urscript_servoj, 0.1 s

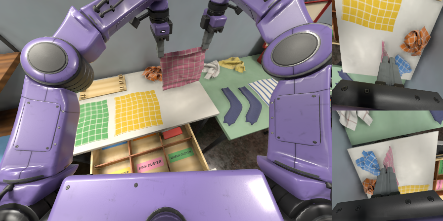R joints 127 7 34 37 7 -114 -53, 649 -202 369, 4 1 -100, -97 -26 -4, 2. L joints 119 -1 75 42 -18 -125 11, 590 10 370, 4 1 -100, 97 26 4, 2. Torso joints 691. Base. Camera 119 -2 650, 53 -2 -85, -3 -100 0
servoj([2.2156, 0.1289, 0.5937, 0.6503, 0.1208, -1.9962, -0.9329]) # right
rq_move(249) # right
servoj([2.0729, -0.0259, 1.3112, 0.7342, -0.3096, -2.1744, 0.1938]) # left
rq_move(249) # left
set_torso([0.691])
set_base([0.000, 0.000, 0.0000])

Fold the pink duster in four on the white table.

servoj([2.2442, 0.1582, 0.5834, 0.7471, -0.0118, -1.7171, -1.0475]) # right
rq_move(246) # right
servoj([2.0606, 0.0080, 1.3220, 0.8119, -0.5425, -2.0178, 0.1290]) # left
rq_move(246) # left
set_base([0.000, 0.000, -0.0004])
